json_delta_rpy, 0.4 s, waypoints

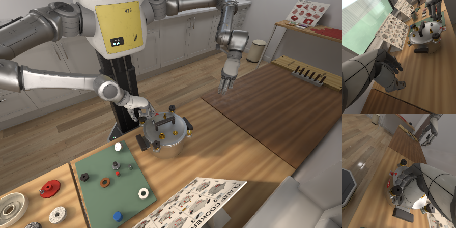R 470 -128 162, 0 0 -100, 25 97 0, 40, tips 14 22 134, 27 78 135, 6 79 135, -11 44 65. L 603 270 232, 0 0 -100, -57 82 0, 32, tips 15 -27 135, 26 -74 136, 7 -75 136, -11 -43 71. Base. Camera 957 -342 703, -55 44 -71, 61 79 2

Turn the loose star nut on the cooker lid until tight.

{"right": {"position": {"x": 0.7, "y": -1.1, "z": -1.3}, "rotation": {"roll": 0.1, "pitch": 0.1, "yaw": 15.7}, "grip": 0.40, "thumb": {"thumb_x": 0.3, "thumb_y": 0.0, "thumb_z": 0.1}, "index": {"index_x": -0.8, "index_y": 0.9, "index_z": 0.2}, "middle": {"middle_x": 0.8, "middle_y": 0.5, "middle_z": 0.1}, "ring": {"ring_x": 0.0, "ring_y": 0.0, "ring_z": 5.0}}, "left": {"position": {"x": 0.0, "y": -0.2, "z": 0.1}, "grip": 0.30, "thumb": {"thumb_x": -0.1, "thumb_y": -0.1, "thumb_z": 0.0}, "middle": {"middle_x": 0.0, "middle_y": 0.1, "middle_z": 0.0}, "ring": {"ring_x": 0.0, "ring_y": 0.0, "ring_z": 0.1}}, "base": {"forward": -0.1, "left": -0.1, "turn_left": 0.0}}
